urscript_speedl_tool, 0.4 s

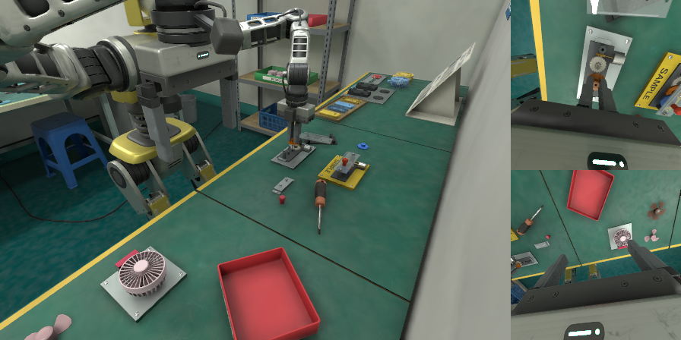R -79 171 343, 0 100 0, -61 0 -79, 110. L 122 420 804, 0 100 0, 80 0 -60, 11. Base. Camera 485, -1 56 83, 100 1 0

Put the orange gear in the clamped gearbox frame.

speedl(in_tool([0.000, 0.000, 0.000, 0.00, 0.00, 0.00]), a=5) # right
rq_move(0) # right
speedl(in_tool([0.000, -0.001, 0.008, 0.00, 0.00, -0.15]), a=5) # left
rq_move(255) # left
set_base([0.000, 0.000, 0.000])
